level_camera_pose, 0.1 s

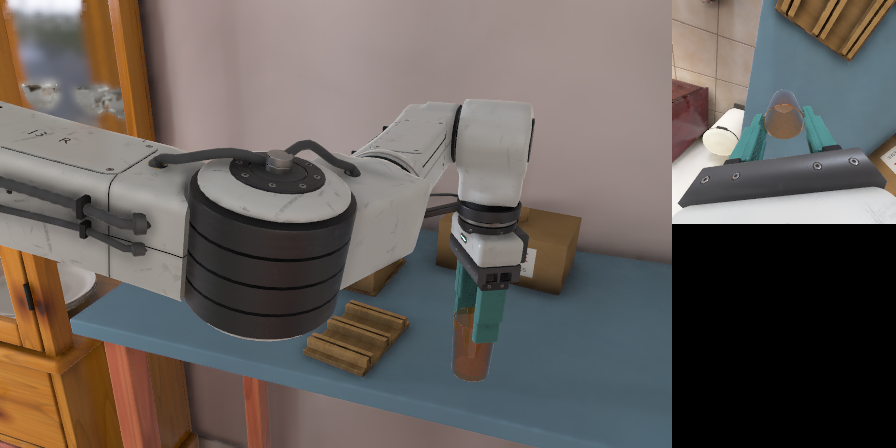R 170 375 588, 0 100 0, -14 0 99, 52. Base. Camera 461, 0 39 92, 100 0 0
R543594397500600500486500599052 B500500500

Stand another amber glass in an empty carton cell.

R541586400500600500486500599046
